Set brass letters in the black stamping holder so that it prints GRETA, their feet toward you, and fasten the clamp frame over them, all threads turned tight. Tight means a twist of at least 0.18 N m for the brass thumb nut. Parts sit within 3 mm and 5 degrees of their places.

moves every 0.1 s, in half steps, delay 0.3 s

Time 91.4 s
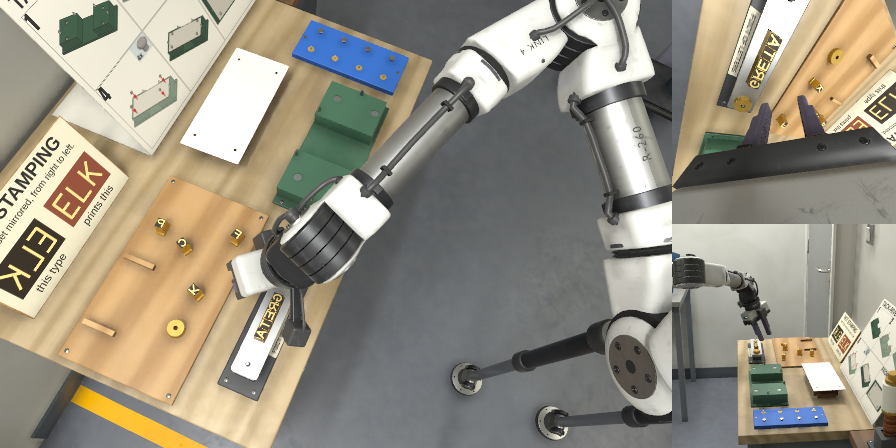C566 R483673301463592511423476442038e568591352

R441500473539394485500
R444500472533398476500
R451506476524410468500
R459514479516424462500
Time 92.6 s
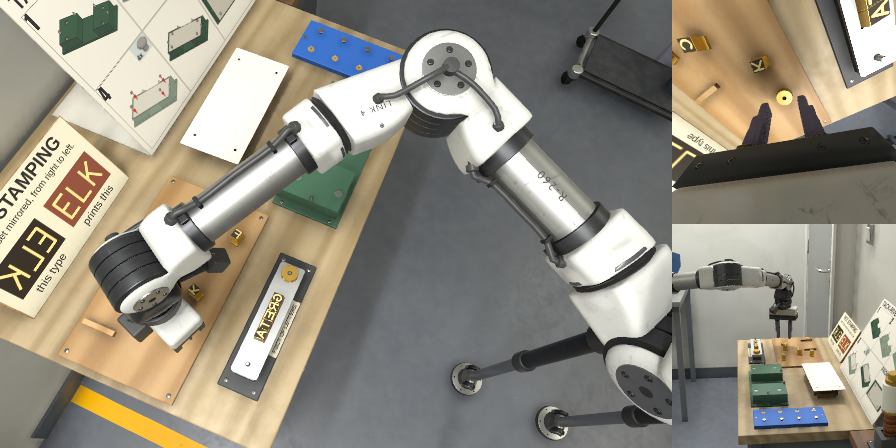C566 R458685288500600500579500439038e533604335

R500510500
R500522500e497504501
R500526500
R500522500
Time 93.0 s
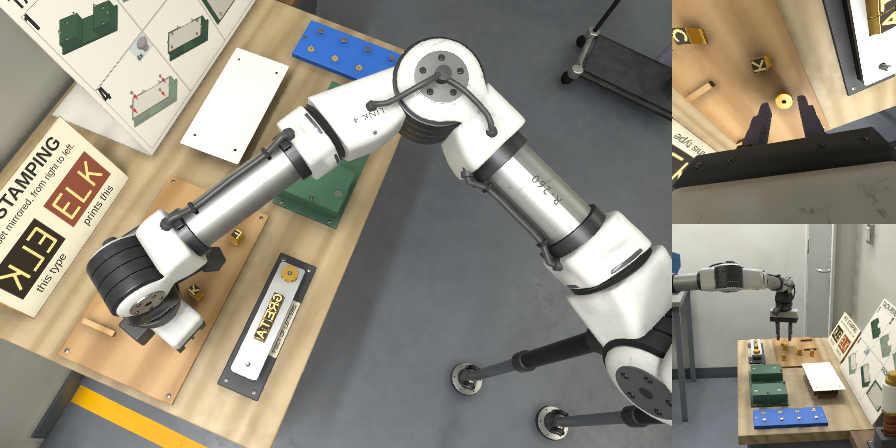C566 R458685288500600500580500440038e533604335

hold
R500504500
R500500500500500500462
hold
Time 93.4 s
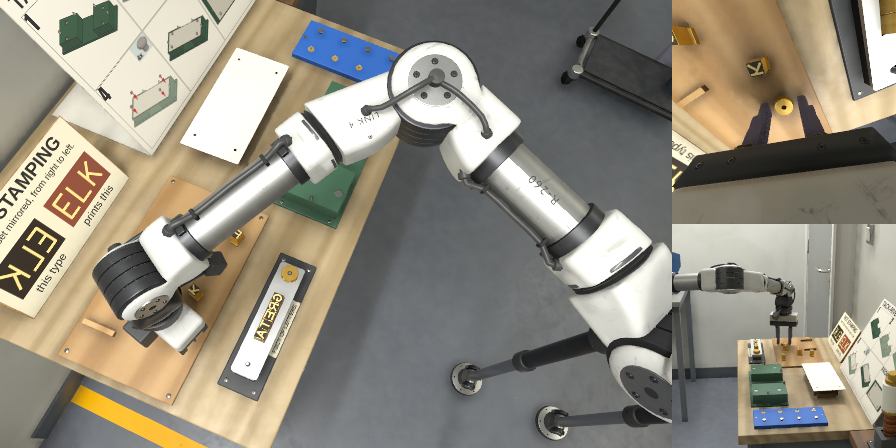C566 R459690288500600500580500440038e533606335

hold
hold
hold
hold
hold
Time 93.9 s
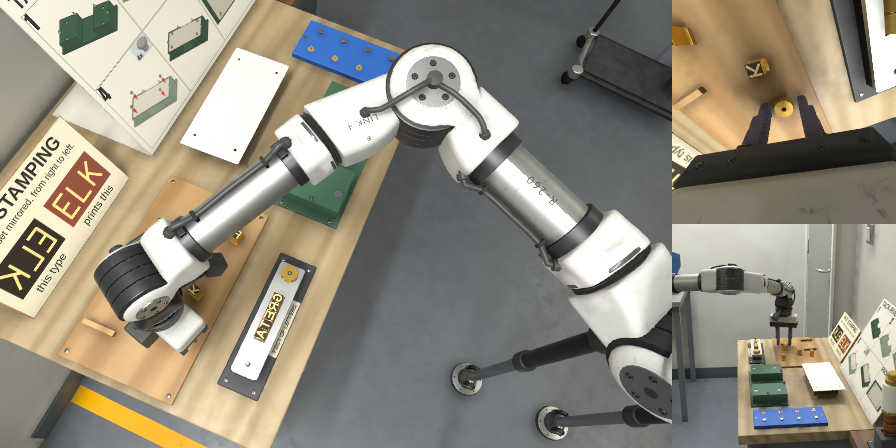C566 R459690288500600500580500440031e533606335

hold
R500466500
R500432500499494502500
R507420497502462511500e527452513
R514432493509428523500e542452524
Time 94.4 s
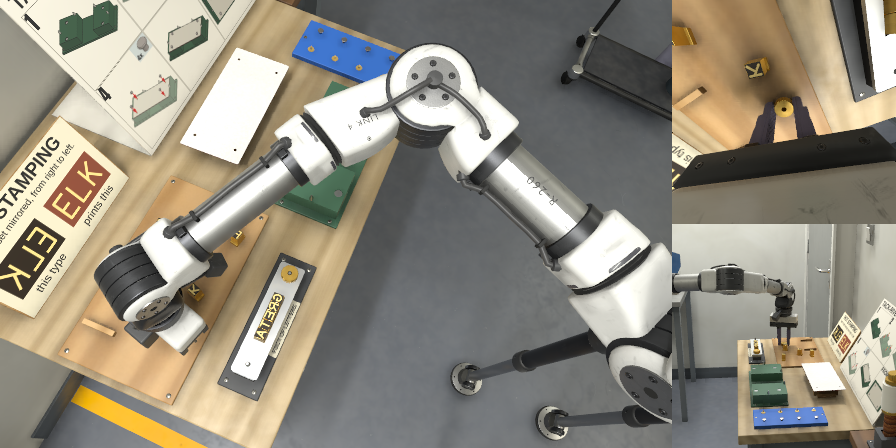C566 R459688288500600500580500440025e533605335

R525454488516410530500e552458530
R533478484521404533500e555470532
R537492481528398531500e552478530
R538498480534394525500e543478522
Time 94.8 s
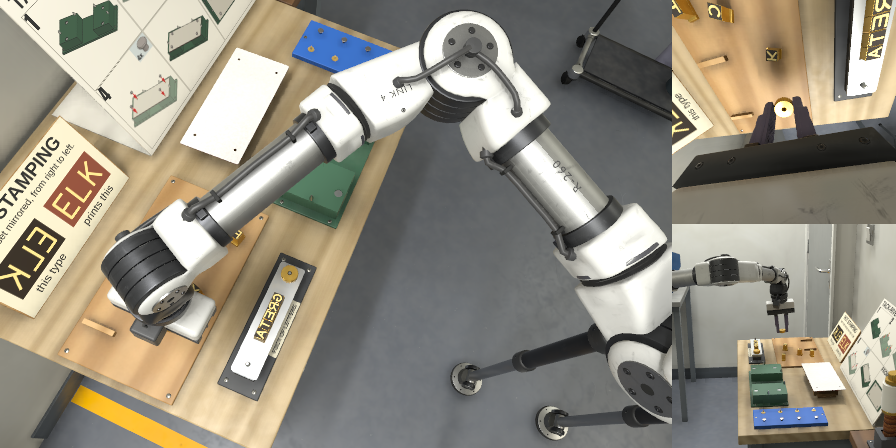C566 R461674287485599503597515480025e541595339

R538500480538390516500
R539502481541390504500e523500513
R538502480540390491500
R537502481535390480500
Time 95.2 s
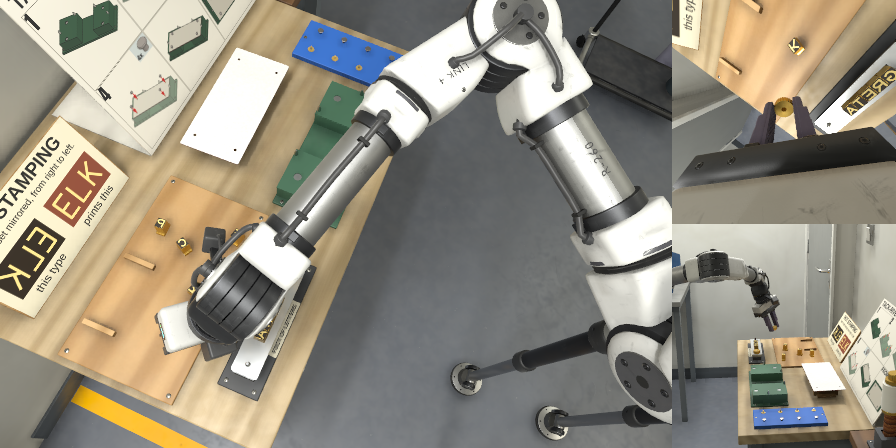C566 R469673283464593504577528558025e550590344

R538500480529390471500e491508499
R539502481523392465500e477526494
R538512480517394461500
R535520480511398462500
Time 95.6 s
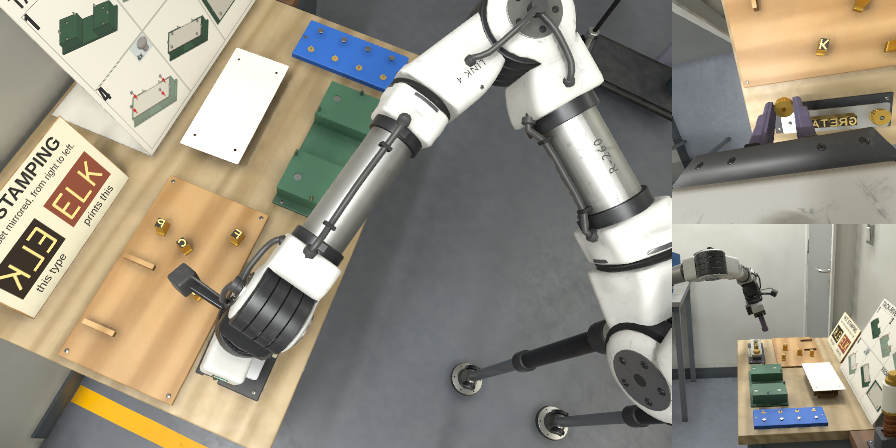C566 R478673279473596501510502599025e551591344

R525532488505420475500e472528488
R512538496502448487500e480524491
R503526499499474494500
R501508498
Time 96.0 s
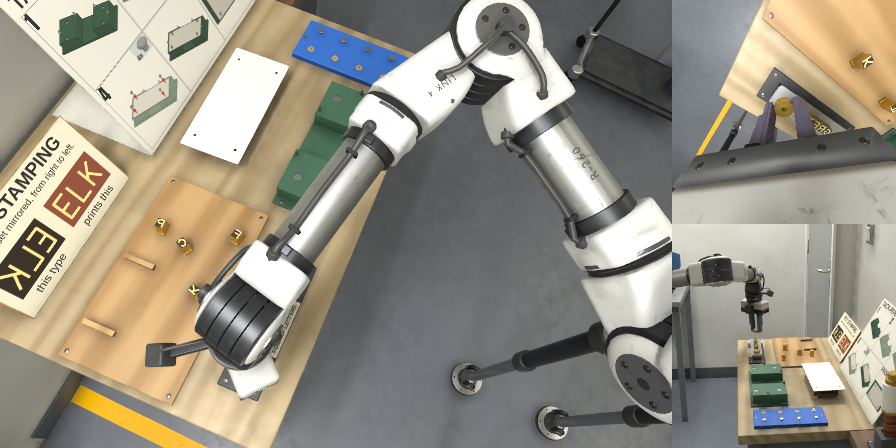C566 R485677275498600500443499582025e544597342

R500500500500498500500
R500500500
hold
hold
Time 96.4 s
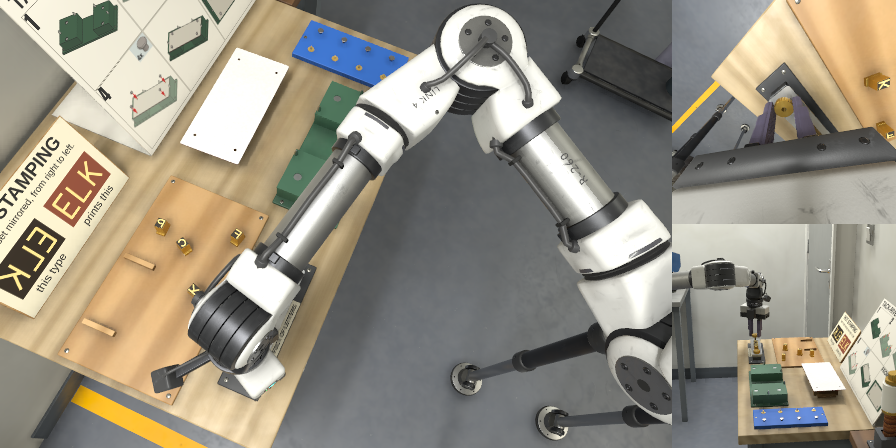C566 R485680275500600500433500575025e543599342

R500502500
R499504502
R499506502
R500508500
R500510500
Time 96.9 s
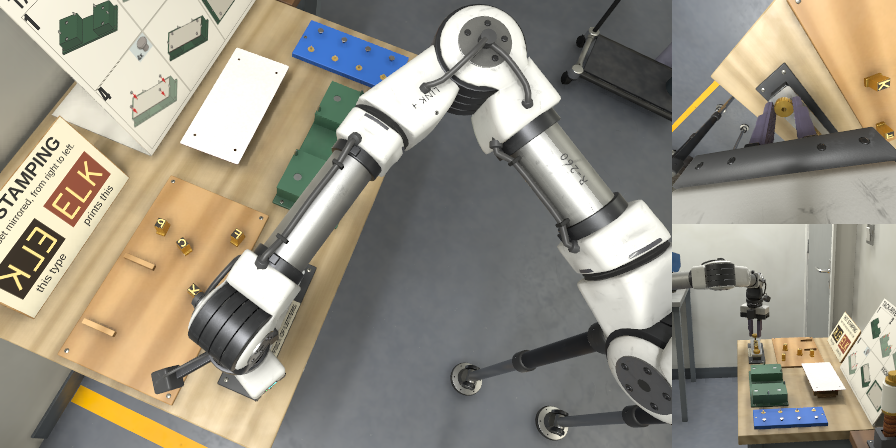C566 R485681275500600500433500575025e543600342

R500512500
hold
hold
hold
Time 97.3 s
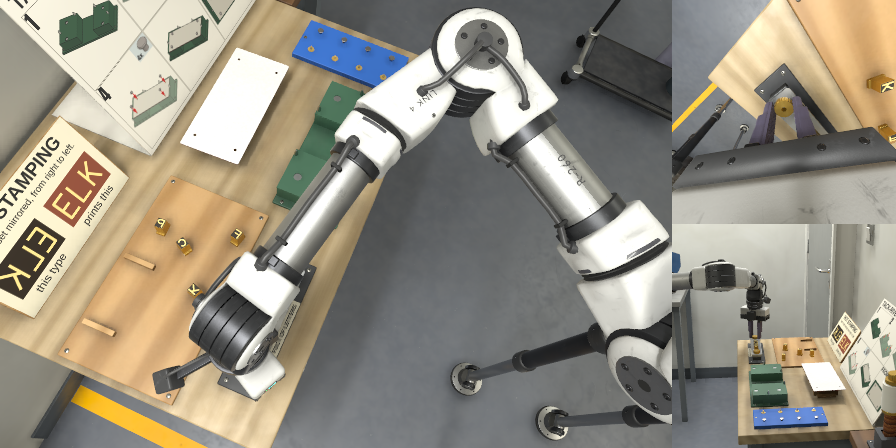C566 R485683276501600500433501575025e543601342

hold
R498502499
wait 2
R497502501500550500500e498490496
R497502501500600500500
R498502499502622501500e498488496
R498502499500624500500e499488497
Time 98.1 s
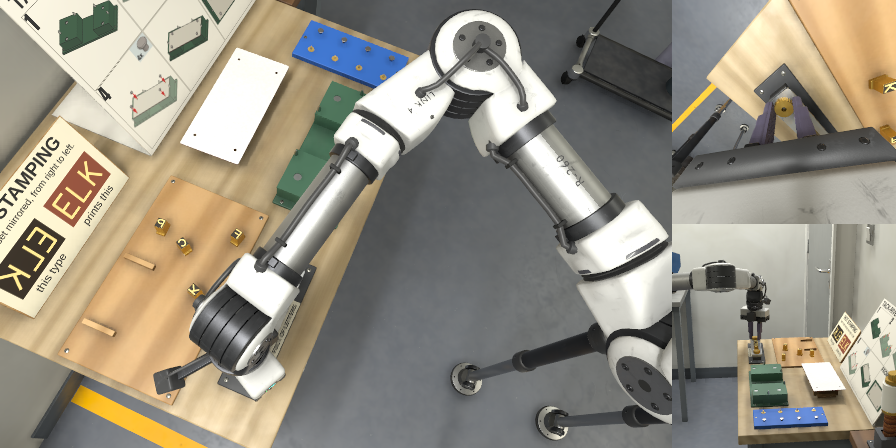C566 R485683276501600500444501583025e542600342

R498502499500624500500
R498502499500622500500e497484493
R498502499500622500500
R498502499500624500500e497484493
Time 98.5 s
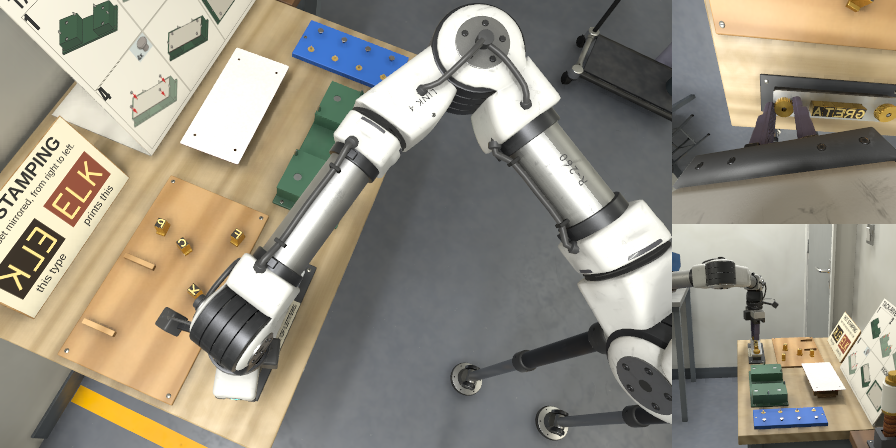C566 R485683276500600500529500596025e542598341

R498502499500624500500e497482493
R498502499500624500500e497478491
R498502499500624500500
R497502498499624502500e497484491
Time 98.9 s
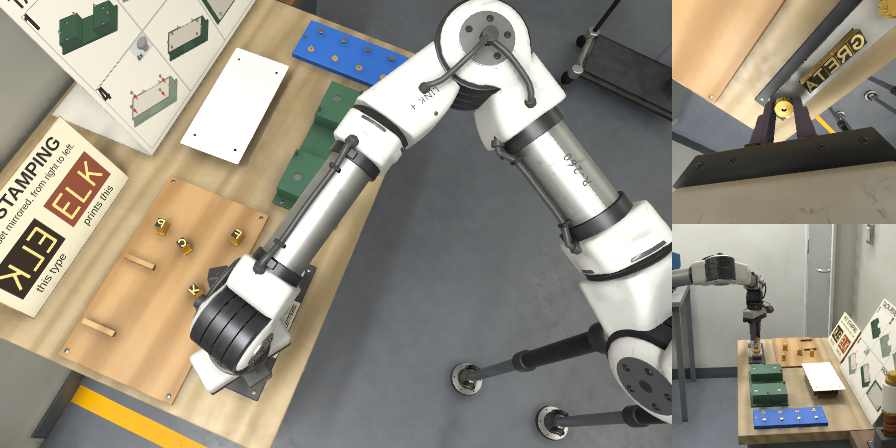C566 R486683276500600500593500537025e542594340

R497502498499624502500
R497502498500624500500e499510504
R497502498499624502500
R497502498499624502500e500498500
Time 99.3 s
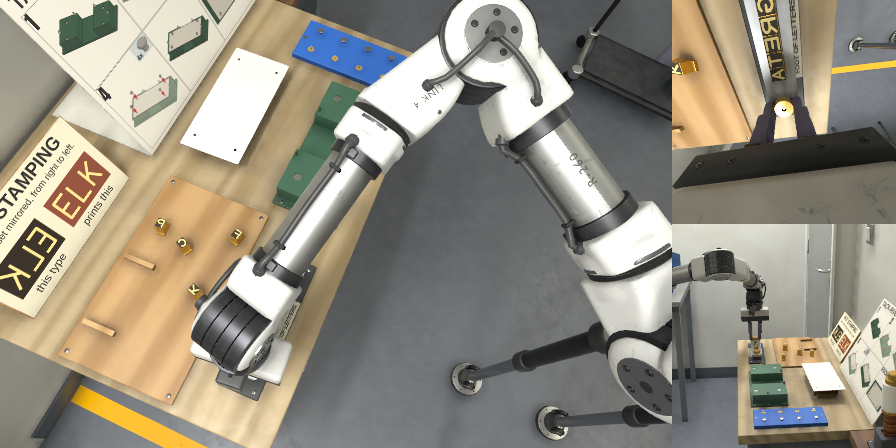C566 R486683276500600500587500450025e542591338

R497502498499622502500e497484491
R496502499499622502500e500500500
R496502499497624501500
R496502499497624501500
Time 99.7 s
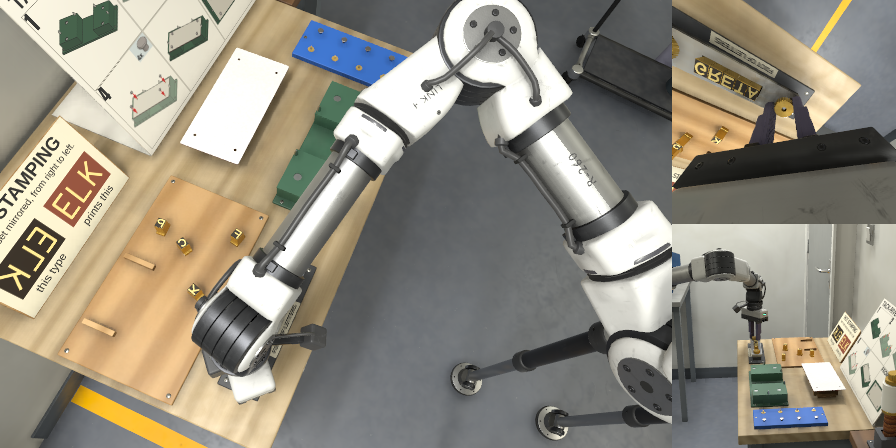C566 R486683276500600501515501401025e542591338

R496502499499624502500
R496502499500624500500
R497502501500624500500e501512506
R497500501499624502500
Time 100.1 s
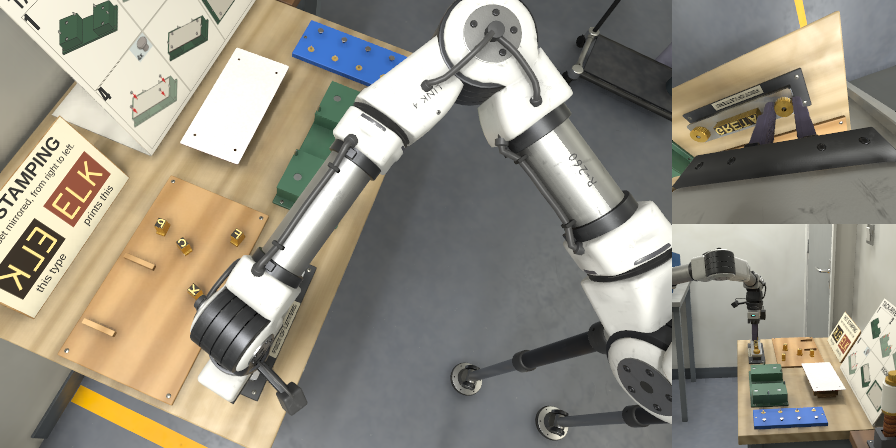C566 R486683276501600500441500419025e542592339

R497500501499624502500e501496498
R497500501500616500500
R497500501502574501500
R497500501502528501500
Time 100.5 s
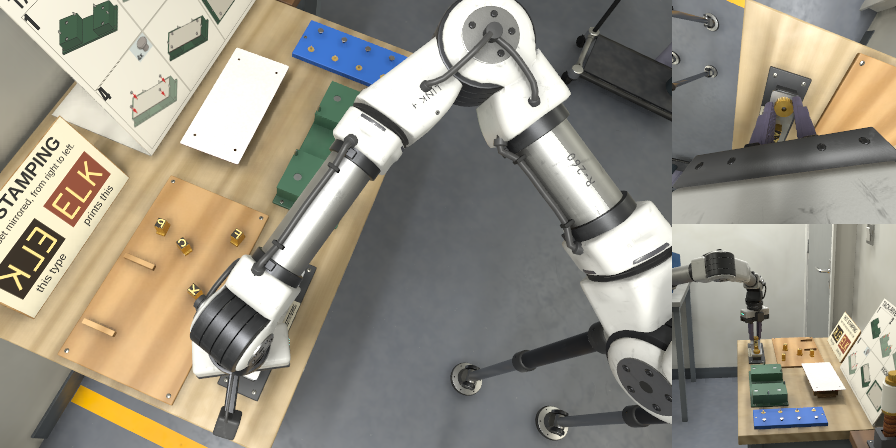C566 R486684276501600500400501507025e542592339

R497500501500506500500
hold
R497500501499502502510
R497500501500500500507
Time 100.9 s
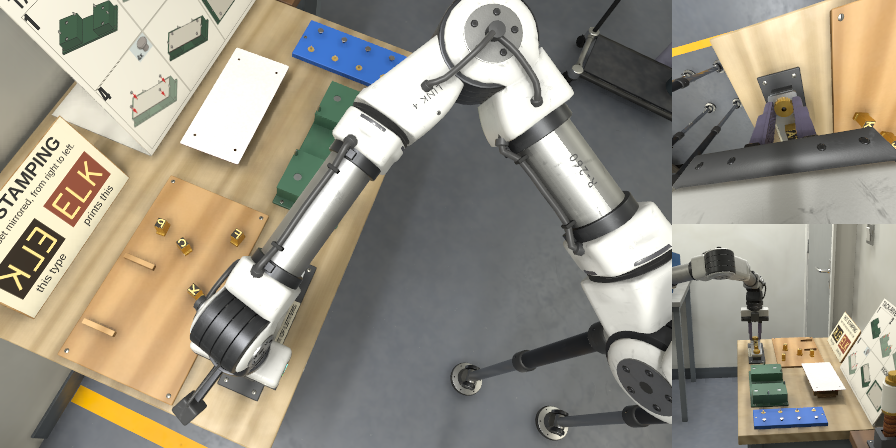C566 R486684276501600500408500539025e542591338

R497500501500500500500
hold
hold
hold
R501500498500492500500e499494497
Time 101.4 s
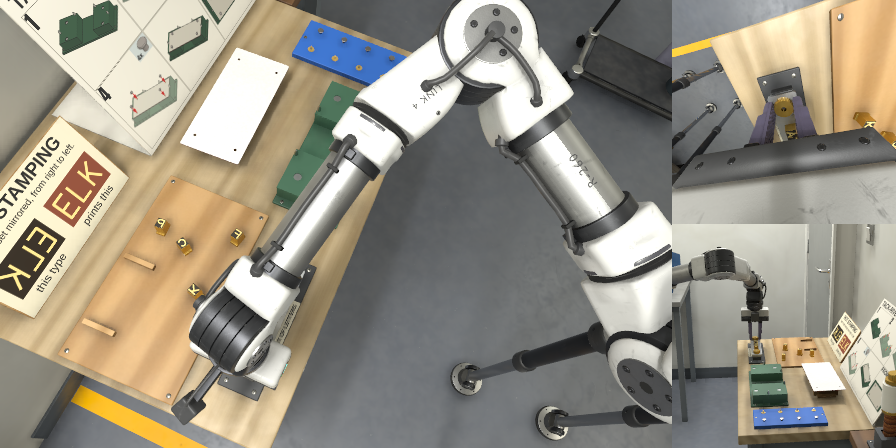C566 R485683276500600500408500539032e542591338

R501502498500450500500e498500499
R500500500500404500500
R500500500500382500500e502520508
R500500500502380501500
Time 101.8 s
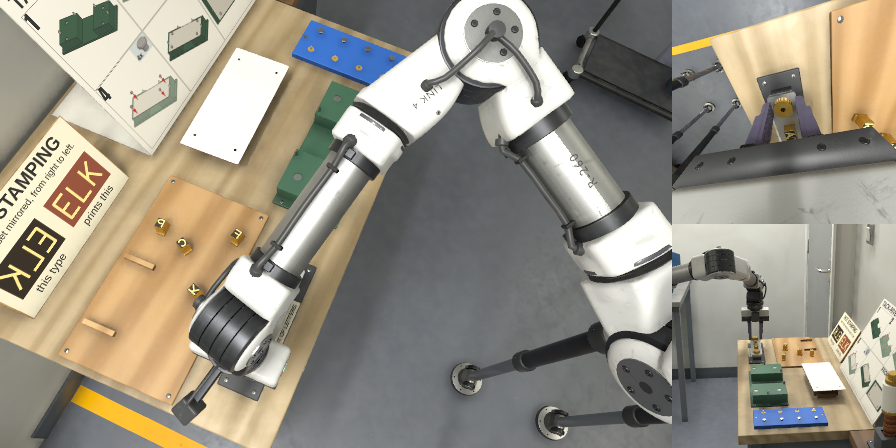C566 R485684275500600500403500525032e541591338

R500500500502378501500e501514506
R500500500500378500500
R500500500500378500500e503516507
R500502500500378500500
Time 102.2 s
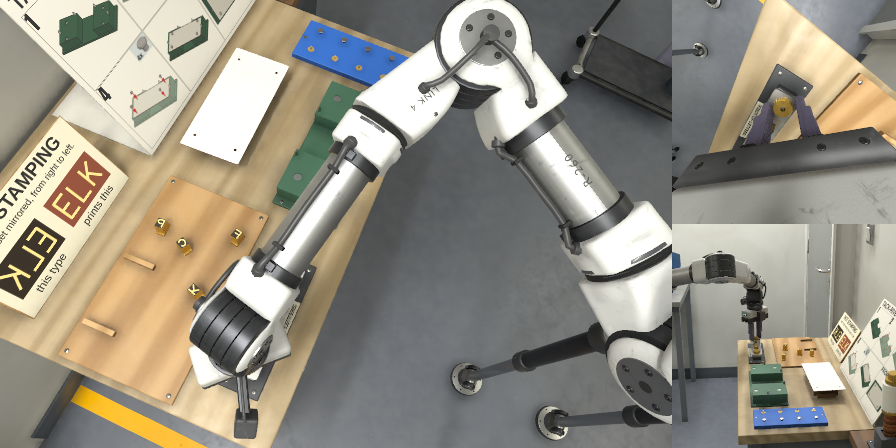C566 R485684275500600500419500442032e542595340

R500500500500378500500e501510503
R500500500500378500500
R500500500502378501500e499510502
R500500500502378501500
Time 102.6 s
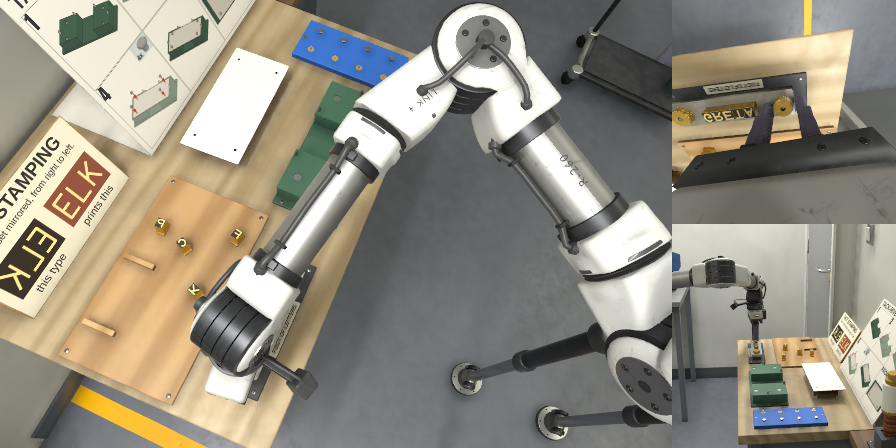C566 R485684275500600500495500400032e542598341

R500500500500378500500e501510503
R502500501500378500500
R499500502502378501500e502508504
R500500500502378501500
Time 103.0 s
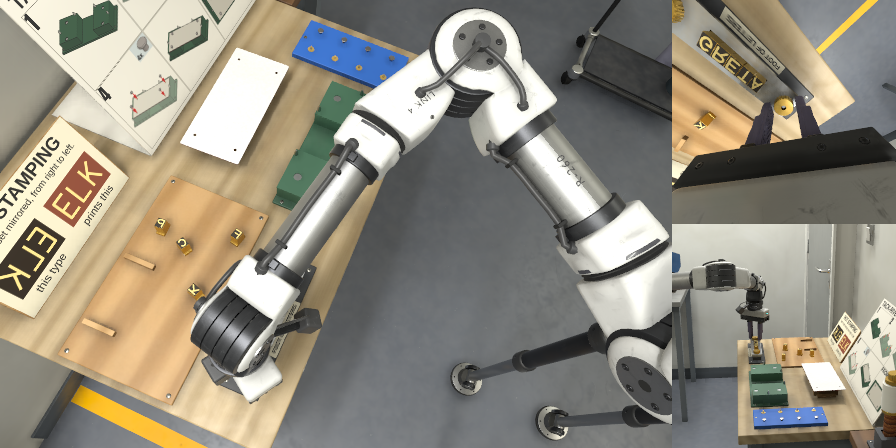C566 R485684275500600500575500434032e543601342

R500500500500378500500e498508499
R500502500500378500500
R500500500502378501500e501508503
R500500500502378501500e498502499
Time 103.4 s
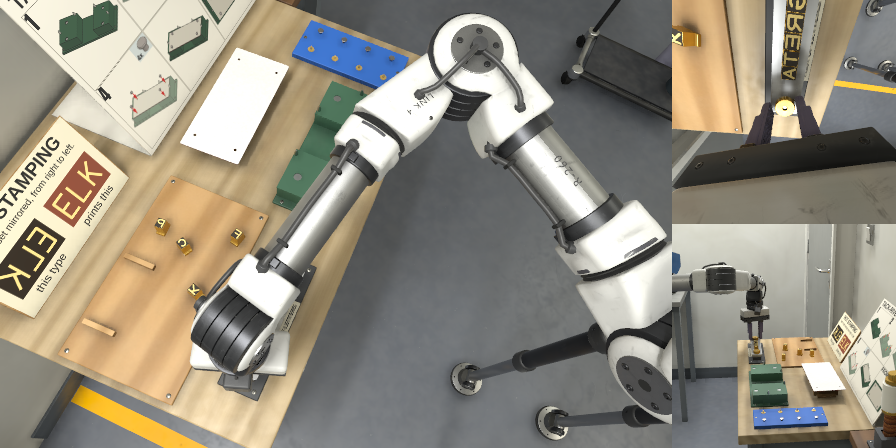C566 R485684275500600500600500506032e543603343

R500500500500378500500
R500500500500386500468e502510504
R500500500500426500500
hold
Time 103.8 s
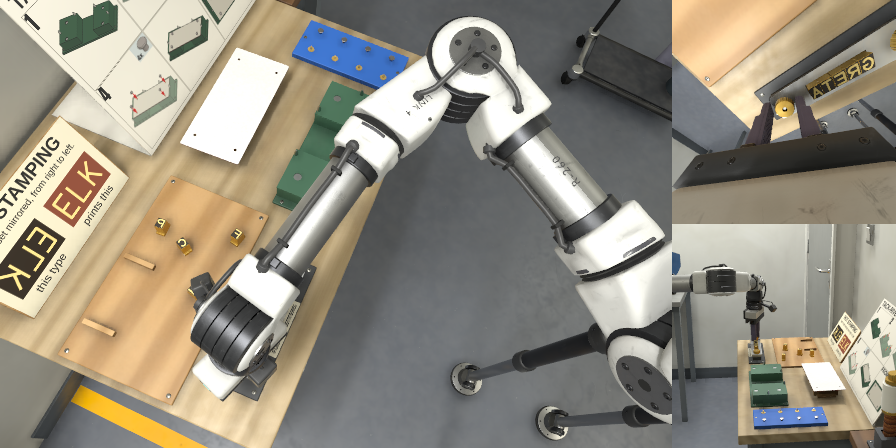C566 R485684276500600500548500588032e543605343

R500500500500496500500
hold
hold
R500498500500508500500
